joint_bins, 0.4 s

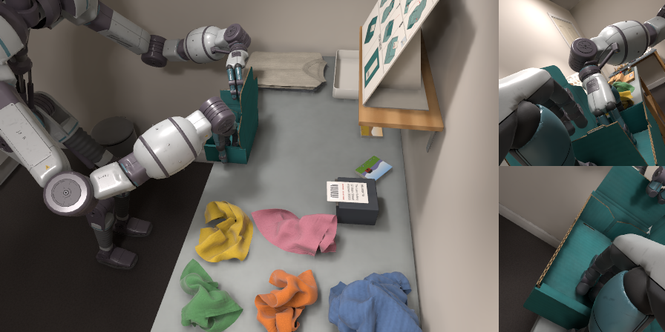R joints 70 31 -53 93 74 -79 -43, 685 -47 827, 0 -12 -99, 2 99 -12, 50, tips 22 22 153, 30 92 155, 6 94 155. L joints 44 33 -12 99 101 -67 -59, 684 147 933, 16 -59 -79, -22 76 -61, 51, tips 21 -23 153, 30 -94 155, 6 -93 154. Torso joints 473. Base. Camera 1023 -957 1728, -19 68 -71, 98 21 -7

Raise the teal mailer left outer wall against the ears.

128 128 128 128 128 128 128 121 128 128 128 128 129 128 128 127 128 128 139 138 126 138 117 126 103 128 128 128 128 128 128 128 128 128 128 128 128 128
